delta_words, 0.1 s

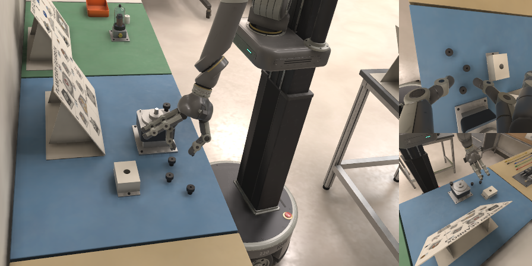R 58 922 1162, -22 91 -36, -96 -26 -7, 41, tips 0 -37 176, 30 124 157, 0 27 178, -30 125 157. Base. Camera 1044, 7 59 80, 99 -12 0

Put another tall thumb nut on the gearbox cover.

R right 22 down 22 near 48 tipaway 9 ccw 13 close 4t500505500i500500499m500501500r500499500 B500500500
